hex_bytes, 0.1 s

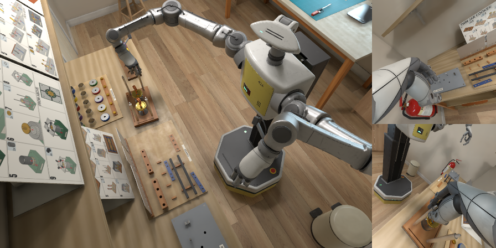R -376 1019 987, 5 100 -2, 60 -5 -80, 0, tips 17 41 134, 27 61 136, 7 54 134, -11 47 60. L 130 806 274, 0 100 0, 76 0 65, 35, tips 14 -25 134, 26 -77 136, 7 -77 135, -11 -43 71. Base. Camera 2061, -7 85 52, 100 8 0

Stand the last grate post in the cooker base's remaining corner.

7FF7FF810800800800FFF800800800800800800800800800800800800800800800800800800A95800800800800800800800800800800800800800800800
